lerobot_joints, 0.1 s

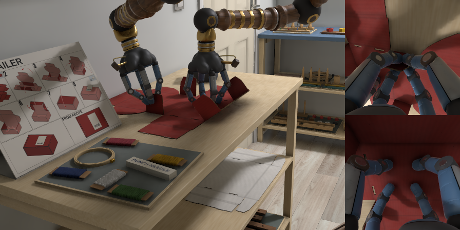R joints 41 37 -93 98 37 -94 13, 566 -55 21, 0 0 -100, 72 69 0, 60, tips 0 -40 179, 40 0 179, 0 40 179, -40 0 179. L joints 16 61 -87 51 77 -90 -99, 709 97 53, -34 1 -94, 68 70 -24, 5, tips 0 12 178, 12 0 178, -1 -13 178, -13 -1 178. Torso joints 504. Base. Camera -83 1254 485, 49 -81 -33, -86 -51 -5
{"right_j1.pos": 40.7, "right_j2.pos": 37.5, "right_j3.pos": -92.9, "right_j4.pos": 97.9, "right_j5.pos": 37.3, "right_j6.pos": -94.5, "right_j7.pos": 12.7, "right_grip.pos": 31, "right_thumb_x.pos": 0.0, "right_thumb_y.pos": -39.7, "right_thumb_z.pos": 179.2, "right_index_x.pos": 39.8, "right_index_y.pos": 0.3, "right_index_z.pos": 178.9, "right_middle_x.pos": 0.1, "right_middle_y.pos": 39.9, "right_middle_z.pos": 179.0, "right_ring_x.pos": -40.4, "right_ring_y.pos": 0.3, "right_ring_z.pos": 179.1, "left_j1.pos": 15.9, "left_j2.pos": 61.1, "left_j3.pos": -87.0, "left_j4.pos": 51.4, "left_j5.pos": 76.8, "left_j6.pos": -90.5, "left_j7.pos": -99.2, "left_grip.pos": 2, "left_thumb_x.pos": 0.0, "left_thumb_y.pos": 11.8, "left_thumb_z.pos": 178.0, "left_index_x.pos": 12.1, "left_index_y.pos": 0.4, "left_index_z.pos": 178.2, "left_middle_x.pos": -0.7, "left_middle_y.pos": -12.6, "left_middle_z.pos": 177.7, "left_ring_x.pos": -12.7, "left_ring_y.pos": -0.8, "left_ring_z.pos": 178.1, "t1.pos": 504.2, "forward.pos": 0.0, "left.pos": 0.0, "turn_left.pos": 0.0}

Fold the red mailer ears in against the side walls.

{"right_j1.pos": 41.0, "right_j2.pos": 37.1, "right_j3.pos": -93.5, "right_j4.pos": 96.9, "right_j5.pos": 36.9, "right_j6.pos": -93.4, "right_j7.pos": 12.2, "right_grip.pos": 35, "right_thumb_x.pos": 0.0, "right_thumb_y.pos": -42.9, "right_thumb_z.pos": 180.8, "right_index_x.pos": 44.7, "right_index_y.pos": -1.8, "right_index_z.pos": 180.8, "right_middle_x.pos": -1.9, "right_middle_y.pos": 45.5, "right_middle_z.pos": 181.0, "right_ring_x.pos": -46.5, "right_ring_y.pos": 0.0, "right_ring_z.pos": 181.7, "left_j1.pos": 15.8, "left_j2.pos": 61.2, "left_j3.pos": -87.0, "left_j4.pos": 51.2, "left_j5.pos": 76.8, "left_j6.pos": -90.5, "left_j7.pos": -99.3, "left_grip.pos": 0, "left_thumb_x.pos": 0.0, "left_thumb_y.pos": -6.7, "left_thumb_z.pos": 166.3, "left_index_x.pos": -14.7, "left_index_y.pos": -0.5, "left_index_z.pos": 159.9, "left_middle_x.pos": 0.4, "left_middle_y.pos": 11.5, "left_middle_z.pos": 160.9, "left_ring_x.pos": 14.8, "left_ring_y.pos": 0.4, "left_ring_z.pos": 159.7, "t1.pos": 503.3, "forward.pos": 0.2, "left.pos": -0.1, "turn_left.pos": 0.0}
